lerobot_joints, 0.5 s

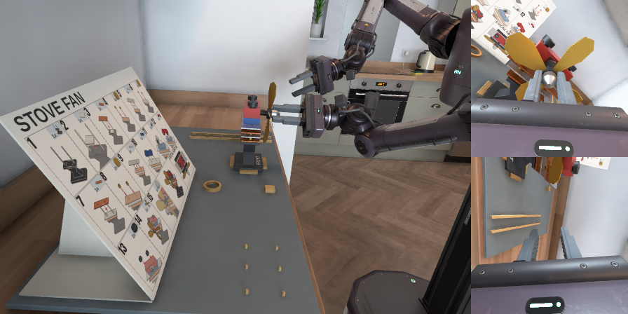R joints 132 40 -147 126 -10 -44 -143, 581 -115 204, 89 24 -40, 34 23 91, 34. L joints 67 29 -108 95 64 -54 -90, 654 65 166, 100 -3 1, -3 -75 66, 23. Torso joints 776. Base. Camera 757 853 381, 0 -91 -40, -100 -2 5
{"right_j1.pos": 132.3, "right_j2.pos": 40.1, "right_j3.pos": -146.8, "right_j4.pos": 126.2, "right_j5.pos": -9.8, "right_j6.pos": -44.2, "right_j7.pos": -142.7, "right_grip.pos": 31, "left_j1.pos": 67.2, "left_j2.pos": 29.4, "left_j3.pos": -108.3, "left_j4.pos": 95.1, "left_j5.pos": 64.3, "left_j6.pos": -54.2, "left_j7.pos": -90.1, "left_grip.pos": 21, "t1.pos": 776.4, "forward.pos": 0.0, "left.pos": 0.0, "turn_left.pos": 0.0}

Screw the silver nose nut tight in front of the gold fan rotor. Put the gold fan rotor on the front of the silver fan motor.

{"right_j1.pos": 132.4, "right_j2.pos": 40.0, "right_j3.pos": -146.7, "right_j4.pos": 126.1, "right_j5.pos": -9.9, "right_j6.pos": -44.0, "right_j7.pos": -142.6, "right_grip.pos": 31, "left_j1.pos": 67.2, "left_j2.pos": 30.2, "left_j3.pos": -107.4, "left_j4.pos": 95.8, "left_j5.pos": 61.9, "left_j6.pos": -54.5, "left_j7.pos": -88.7, "left_grip.pos": 16, "t1.pos": 776.1, "forward.pos": -0.1, "left.pos": 0.0, "turn_left.pos": 0.0}
